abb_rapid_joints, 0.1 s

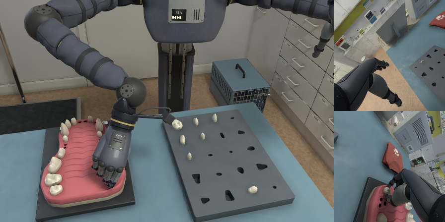R joints 89 37 -106 90 47 -73 71, 638 -242 72, -3 -27 -96, 98 -18 1, 9, tips 15 30 125, 16 63 126, 7 44 67, -10 42 59, -22 41 54. L joints 83 55 -50 108 68 -98 43, 545 274 325, 0 0 -100, -100 0 0, 96, tips 15 12 123, 21 -106 124, 4 -106 125, -13 -107 122, -28 -104 102. Torso joints 739. Base. Camera 1133 -159 682, -77 8 -63, 8 100 2
T_ROB_R: MoveAbsJ [89.3,37.2,-106.1,89.8,46.9,-72.8,70.6], vmax, fine, tool0;
T_ROB_R: g_MoveTo 8.5;
T_ROB_R: Set_thumb [14.7,29.8,124.5];
T_ROB_R: Set_index [15.7,62.6,125.9];
T_ROB_R: Set_middle [6.8,44.1,67.2];
T_ROB_R: Set_ring [-10.1,41.5,59.4];
T_ROB_R: Set_little [-21.9,40.6,54.1];
T_ROB_L: MoveAbsJ [83.0,54.6,-50.4,107.9,67.7,-98.3,43.0], vmax, fine, tool0;
T_ROB_L: g_MoveTo 96.0;
T_ROB_L: Set_thumb [15.1,12.0,123.1];
T_ROB_L: Set_index [21.1,-105.6,124.2];
T_ROB_L: Set_middle [4.0,-106.2,125.3];
T_ROB_L: Set_ring [-12.5,-106.9,121.5];
T_ROB_L: Set_little [-28.1,-104.4,102.2];
Set_torso [738.6];
Set_base [0.0,0.0,0.0];

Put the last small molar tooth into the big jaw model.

T_ROB_R: MoveAbsJ [89.1,37.2,-106.2,89.6,46.9,-72.7,70.6], vmax, fine, tool0;
T_ROB_R: g_MoveTo 6.2;
T_ROB_R: Set_thumb [14.7,30.3,124.5];
T_ROB_R: Set_index [15.6,62.1,125.9];
T_ROB_R: Set_middle [6.8,44.2,67.0];
T_ROB_R: Set_ring [-10.2,42.0,58.9];
T_ROB_R: Set_little [-20.7,40.7,53.5];
T_ROB_L: MoveAbsJ [83.0,54.5,-50.5,107.7,67.6,-98.3,43.0], vmax, fine, tool0;
Set_base [0.1,0.0,0.0];
